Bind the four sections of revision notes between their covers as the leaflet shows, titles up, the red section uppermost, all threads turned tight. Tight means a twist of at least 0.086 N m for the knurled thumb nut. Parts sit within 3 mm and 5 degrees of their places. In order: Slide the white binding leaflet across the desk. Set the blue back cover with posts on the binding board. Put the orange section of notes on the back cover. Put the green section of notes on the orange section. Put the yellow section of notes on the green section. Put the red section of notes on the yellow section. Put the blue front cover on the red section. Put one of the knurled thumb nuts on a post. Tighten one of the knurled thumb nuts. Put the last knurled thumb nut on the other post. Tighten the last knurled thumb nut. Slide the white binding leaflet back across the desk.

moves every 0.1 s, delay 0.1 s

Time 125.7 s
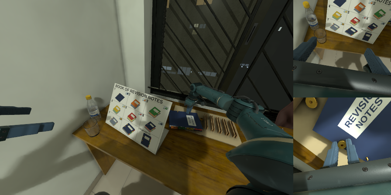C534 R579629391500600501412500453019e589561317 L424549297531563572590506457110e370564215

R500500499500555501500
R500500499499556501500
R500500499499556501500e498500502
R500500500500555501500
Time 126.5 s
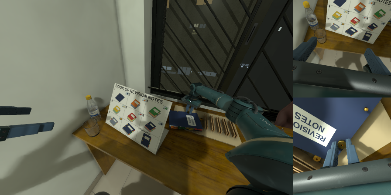C534 R579629391500600500458500591019e589562318 L424549297531563572590506457110e370564215

R500500500500495500500
hold
hold
hold
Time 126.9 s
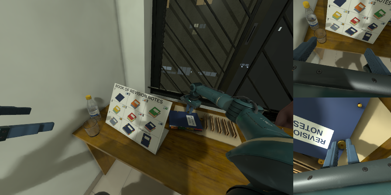C534 R579629391500600500455500589019e589562318 L424549297531563572590506457110e370564215

hold
R500500500500508500500
R500500500500516500500
R500500500500520500500
R500500500500519500500
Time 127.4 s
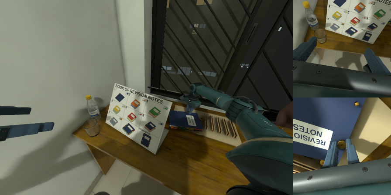C534 R579629391500600500468500595019e589562318 L424549297531563572590506457110e370564215

R500500500500512500500
R500500500500505500500
hold
hold
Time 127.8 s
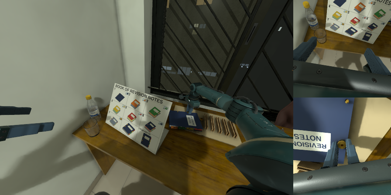C534 R579629391500600500482500598019e589562317 L424549297531563572590506457110e370564215

R500500500500500500511
hold
hold
hold
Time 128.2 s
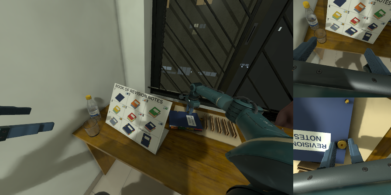C534 R579629391500600500482500598030e589562317 L424549297531563572590506457110e370564215

R500496500
R500490500
R503487499500497500500
R507488496500492500500
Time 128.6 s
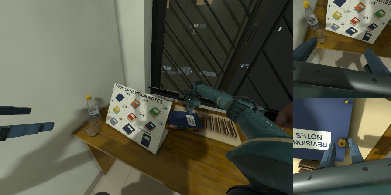C534 R580626391500600500480500598030e590561317 L424549297531563572590506457110e370564215

R515488491500487500500
R525487486500483500500
R532488482500482500500
R535491481500482500500
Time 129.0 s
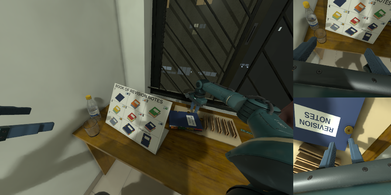C534 R589620386500600500459500591030e599558311 L424549297531563572590506457110e370564215

R531498483500483500500
R524508487500484500500
R515514492499488500500
R508514496500492500500
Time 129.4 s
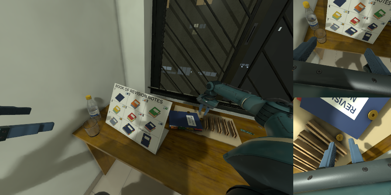C534 R600623380500600500439500579030e605557306 L424549297531563572590506457110e370564215

R502510498500492500500
R501505499500487500500
R500502500500475500500
R500500500500462499500
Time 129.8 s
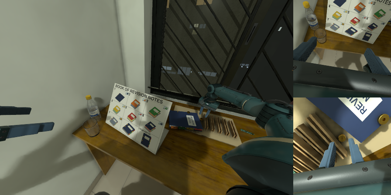C534 R601625379500600500423500564030e606557305 L424549297531563572590506457110e370564215

R500500500500454499500
R500500500500452500500e500497501
R500500500500451500500
R500499500500451499500
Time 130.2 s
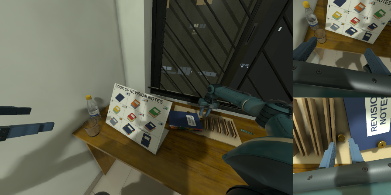C534 R601625379500600500400500500030e606557305 L424549297531563572590506457110e370564215

R500500500500450499500
R500500501500450500500
R500500500500451500500
R499500500500451499500
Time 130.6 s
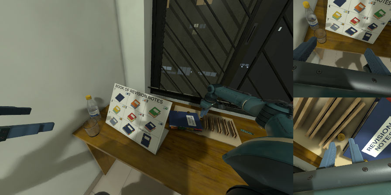C534 R600625379500600500426500433030e606557305 L424549297531563572590506457110e370564215

R500500500500458499500
R500500500500469500500
R501500500500481500500
hold
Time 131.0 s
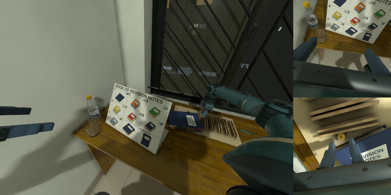C534 R600625380500600500465500406030e606557305 L424549297531563572590506457110e370564215

R500500500
R499500500500500500500
hold
R500503500
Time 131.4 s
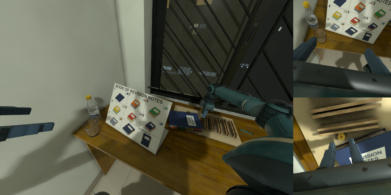C534 R600625380500600500467500406030e606557305 L424549297531563572590506457110e370564215

R501509501499499500500
R502515501e495502504
R501519501
R500518500
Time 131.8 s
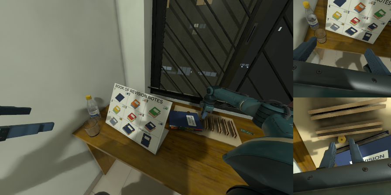C534 R601631380500600499468499405030e604558307 L424549297531563572590506457110e370564215

R500516500
R501511500
hold
hold
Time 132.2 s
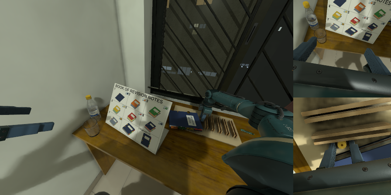C534 R601636380500600499467499405030e602561308 L424549297531563572590506457110e370564215

R500500500
R500500500500500500470
hold
hold
hold
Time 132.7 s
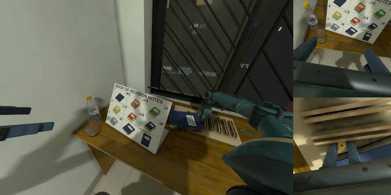C534 R601636380500600499467499405019e602561308 L424549297531563572590506457110e370564215

hold
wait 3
R500493500
R499485500
R492480503500496500500
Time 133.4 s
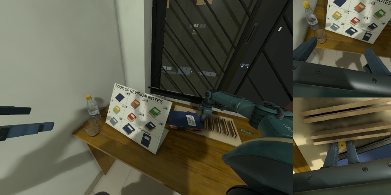C534 R601634380500600499468499405019e603559307 L424549297531563572590506457110e370564215

R483480506500492500500
R470483511500487500500
R461487513500484500500
R456489515500482500500
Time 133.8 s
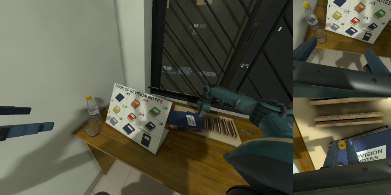C534 R591626383500600500481500402019e600558310 L424549297531563572590506457110e370564215

R456488516500482500500
R457489516500481500500
R459491515501481500500
R463495513501482500500
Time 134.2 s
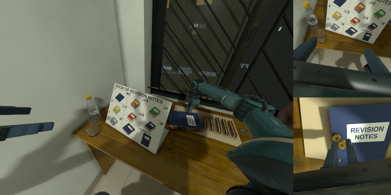C534 R573621389500600500509500400019e590559318 L424549297531563572590506457110e370564215

R468499511500482500500
R477506508500483500500
R485511506501484500500
R492512503501488499500
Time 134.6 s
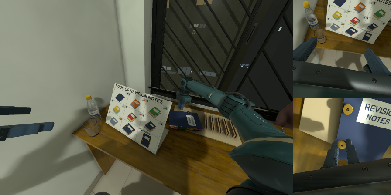C534 R561622394500600500534500406019e581560322 L424549297531563572590506457110e370564215

R496510501500492499500
R498506500500489500500
R500503500500483500500
R501500500500477500500e501495501
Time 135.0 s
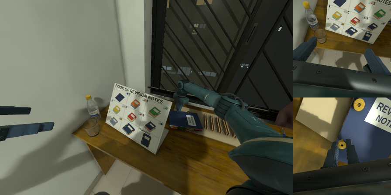C534 R559625394500600501550500414019e580561322 L424549297531563572590506457110e370564215

R500500500500473500500
R500499501500471500500
R500500500500471500500
R500500500500475500500
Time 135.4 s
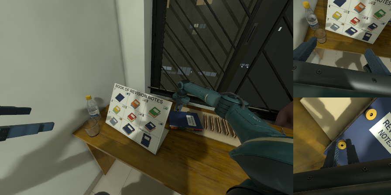C534 R559626394500600500580500440019e580560322 L424549297531563572590506457110e370564215

R501500500500479500500
R500500500500488500500
hold
hold
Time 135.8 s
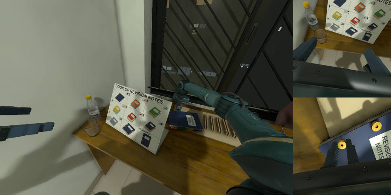C534 R559626394500600500592500462019e580560322 L424549297531563572590506457110e370564215

hold
R501501499
R501503499
R500504500
R500504500
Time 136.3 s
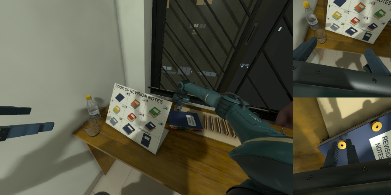C534 R559626394500600500592500462019e580561322 L424549297531563572590506457110e370564215

R500504500
R500504500
R499504500
R500503500
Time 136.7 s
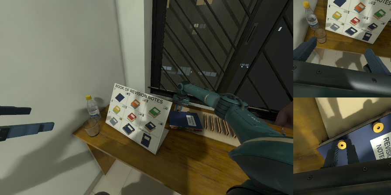C534 R559628394500600500592500461019e579561322 L424549297531563572590506457110e370564215

hold
hold
R500501500500504500500
R500501500500512500500
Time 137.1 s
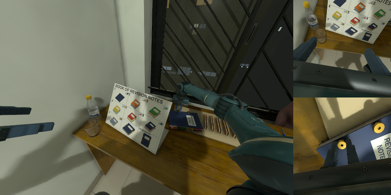C534 R559628394500600500591500460019e579562322 L424549297531563572590506457110e370564215

R500501500500524500500
R500501500500537500500
R500501500500545500500
R500502500500547500500
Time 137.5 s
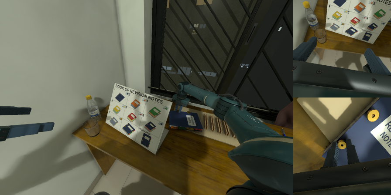C534 R559628394500600500561500421019e579562322 L424549297531563572590506457110e370564215

R500502500500548500500
R500501500500548501500
R500501500500548501500
R500501500500548500500
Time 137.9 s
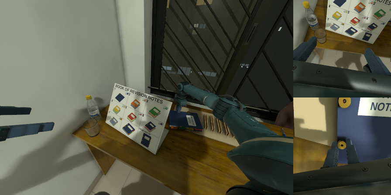C534 R559628394500600500495500400019e579563322 L424549297531563572590506457110e370564215

R500501500500548500500
R500501499500548501500
R500501499500549501500
R500501499500548500500
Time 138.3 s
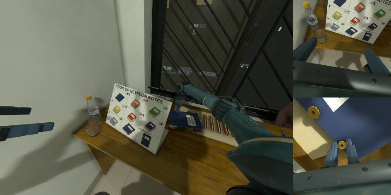C534 R559628394500600500431500427019e579565322 L424549297531563572590506457110e370564215

R500501499500548500500
R500501499500548500500
R500502499500548500500
R500502499500548501500
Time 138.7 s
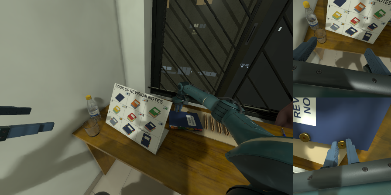C534 R559629394501600501401501490019e578566322 L424549297531563572590506457110e370564215

R500502499500549501500
R500502499500548501500
R500502499499548500500
R500502499499549501500
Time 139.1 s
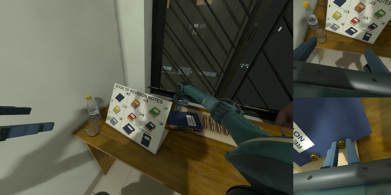C534 R559629394501600500418500558019e578567321 L424549297531563572590506457110e370564215

R500501499500548501500
R500502499500548500500
R500502499500548500500
R500502499500548501500
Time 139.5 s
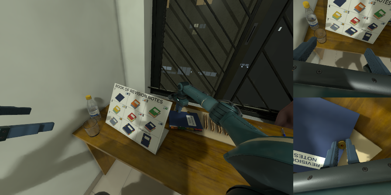C534 R559629394501600500475500597019e577569321 L424549297531563572590506457110e370564215

R499502499500549501500
R499502499500548500500
R499502499500547500500
R500502499500547500500
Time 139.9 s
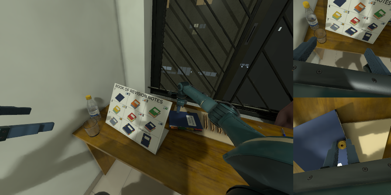C534 R559629394501600500545500589019e576570321 L424549297531563572590506457110e370564215

R500502499500538500500
R500501500500527500500
R499501500500514500500
hold
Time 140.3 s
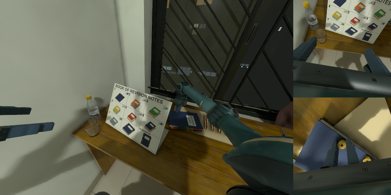C534 R559629394501600500577499563019e575571321 L424549297531563572590506457110e370564215

hold
R500501500500491500510
R500501500500481500500
R500501500500465500500
